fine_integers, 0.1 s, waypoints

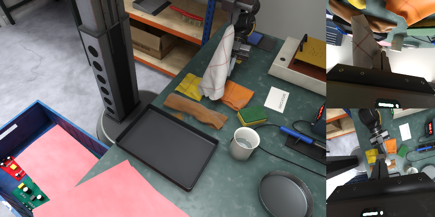R 459 -18 378, 0 38 -93, 100 0 0, 2. L 480 17 144, 19 -86 -47, 98 22 0, 2. Base. Camera 637 -634 741, -35 51 -79, 83 56 0
45940,-1848,37750,-20154,-20059,-3947,168,48004,1717,14449,13535,16883,-8204,184,0,0,0

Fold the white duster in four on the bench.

45915,-1773,37760,-20179,-20112,-3922,0,48005,1634,14492,13538,16883,-8189,0,-4,0,8
